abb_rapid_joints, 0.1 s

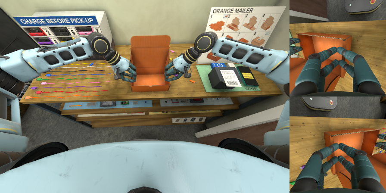R joints 90 56 -95 106 108 -65 -46, 468 -138 930, 0 46 -89, 0 89 46, 0, tips 19 -4 131, 19 9 133, -19 7 132, -19 -6 130. L joints 87 45 -90 105 101 -64 -32, 464 57 934, 1 -46 -89, -1 89 -46, 0, tips 19 5 131, 19 -9 131, -19 -4 131, -19 10 130. Torso joints 668. Base. Camera 118 -2 1350, 48 -1 -88, -2 -100 0
T_ROB_R: MoveAbsJ [89.8,56.5,-94.8,105.5,107.6,-64.9,-46.0], vmax, fine, tool0;
T_ROB_R: g_MoveTo 0.0;
T_ROB_R: Set_thumb [19.0,-3.8,131.2];
T_ROB_R: Set_index [18.6,9.0,132.6];
T_ROB_R: Set_middle [-18.6,6.9,132.2];
T_ROB_R: Set_ring [-18.6,-6.1,129.7];
T_ROB_L: MoveAbsJ [86.6,44.7,-90.4,105.1,100.5,-64.0,-32.1], vmax, fine, tool0;
T_ROB_L: g_MoveTo 0.0;
T_ROB_L: Set_thumb [18.9,4.7,131.0];
T_ROB_L: Set_index [18.6,-8.7,131.4];
T_ROB_L: Set_middle [-18.6,-3.9,130.8];
T_ROB_L: Set_ring [-18.6,10.3,129.8];
Set_torso [667.8];
Set_base [0.0,0.0,0.0];

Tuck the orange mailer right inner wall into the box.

T_ROB_R: MoveAbsJ [89.9,56.2,-95.2,105.1,107.8,-64.8,-46.4], vmax, fine, tool0;
T_ROB_R: Set_thumb [19.0,-2.4,130.3];
T_ROB_R: Set_index [18.6,2.1,129.7];
T_ROB_R: Set_middle [-18.6,1.5,129.7];
T_ROB_R: Set_ring [-18.6,-4.2,130.3];
T_ROB_L: MoveAbsJ [85.8,44.4,-90.9,104.7,99.9,-63.3,-32.4], vmax, fine, tool0;
T_ROB_L: g_MoveTo 0.2;
T_ROB_L: Set_thumb [18.9,1.1,130.0];
T_ROB_L: Set_index [18.6,-4.1,129.4];
T_ROB_L: Set_middle [-18.6,-0.4,128.9];
T_ROB_L: Set_ring [-18.6,7.2,129.4];
